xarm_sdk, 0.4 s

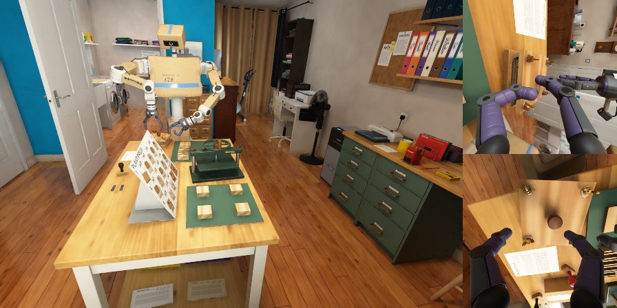R 314 -212 924, -1 0 -100, 41 91 0, 90, tips 0 -56 146, 0 50 146. L 372 -101 913, -5 -90 -43, -4 -43 90, 0, tips 0 0 146, 0 -11 108. Base. Camera 1986 -213 1464, -85 32 -41, 33 94 5
right.set_servo_cartesian([313.7, -212.5, 924.3, -179.8, -0.5, 155.7])
right.set_gripper_position(603)
right.move_thumb(0.0, -56.2, 146.2)
right.move_index(0.0, 49.9, 146.5)
left.set_servo_cartesian([371.7, -100.9, 913.3, 115.7, -0.7, -3.8])
left.set_gripper_position(0)
left.move_thumb(0.0, -0.1, 145.7)
left.move_index(0.0, -10.7, 108.2)
base.move(0.0, 0.0, 0.0)

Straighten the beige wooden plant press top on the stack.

right.set_servo_cartesian([314.1, -200.6, 922.6, -180.0, -0.2, 157.4])
right.set_gripper_position(397)
right.move_thumb(0.0, -43.4, 146.2)
right.move_index(0.0, 30.3, 146.4)
left.set_servo_cartesian([371.6, -101.0, 913.3, 115.7, -0.6, -3.8])
left.move_thumb(0.0, 0.0, 145.7)
left.move_index(0.0, -11.1, 108.9)
base.move(0.1, 0.1, 0.0)
